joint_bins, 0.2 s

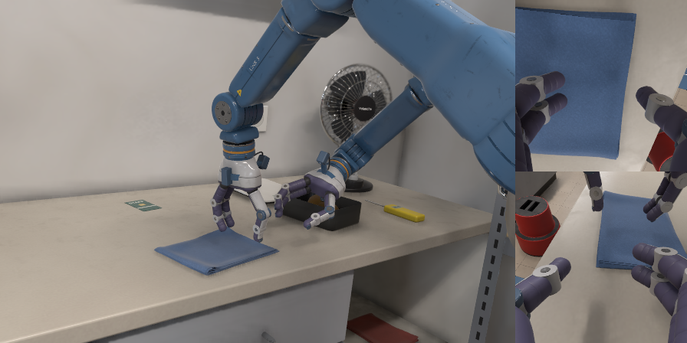R joints 108 -8 63 69 -72 -54, 614 42 71, -15 86 -50, 95 25 16, 58, tips 0 -38 146, 12 37 147, -12 37 147. L joints 127 -2 81 15 -43 2, 624 170 58, 4 -16 -99, -98 -20 -1, 66, tips 0 42 146, 12 -41 147, -12 -41 147. Torso joints 766. Camera -111 730 372, 76 -61 -21, -61 -79 8

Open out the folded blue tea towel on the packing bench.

119 122 121 133 132 127 116 128 128 128 128 128 128 128 128 128 134 134 140 142 133 110 132 128 128 128 128 128 128 128 128 128 128
